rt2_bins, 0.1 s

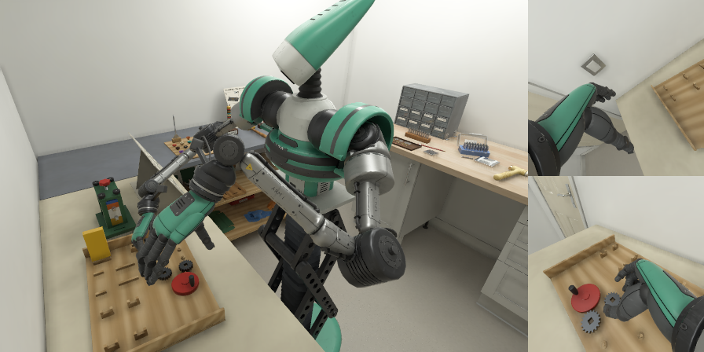R 472 -114 955, -28 57 -78, 90 43 -1, 35, tips 15 12 124, 15 81 125, 6 44 75, -10 40 67, -21 39 60. L 495 226 1234, 0 0 -100, -100 0 0, 96, tips 15 12 123, 21 -106 124, 4 -106 125, -13 -107 122, -28 -104 102. Base. Camera 601 651 1631, -49 -72 -48, -83 56 2

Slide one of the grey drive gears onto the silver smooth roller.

0 128 129 127 128 128 128 162 128 128 128 128 128 128 128 128 128 128 128 128 128 128 128 128 128 128 128 128 128 0 128 128 128 128 128 128 128 128 128 128 128 128 128 128 128 128 128 128
